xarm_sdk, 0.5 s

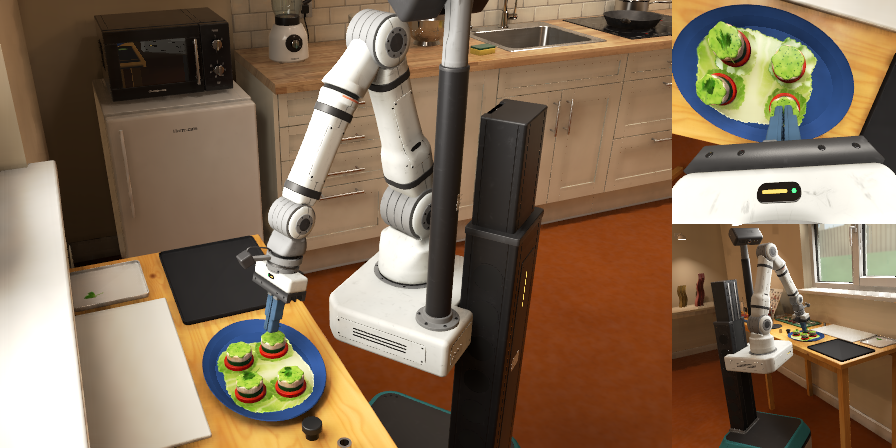R 179 374 70, 8 25 -96, 95 -31 0, 2. Base. Camera -535 1289 870, 47 -76 -45, -85 -52 -1
arm.set_servo_cartesian([178.9, 374.0, 70.5, 179.9, -15.4, 72.1])
arm.set_gripper_position(13)
base.move(0.0, 0.0, 0.0)

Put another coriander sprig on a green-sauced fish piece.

arm.set_servo_cartesian([177.4, 374.6, 57.8, 180.1, -15.5, 72.1])
arm.set_gripper_position(0)
base.move(-0.1, 0.1, 0.0)
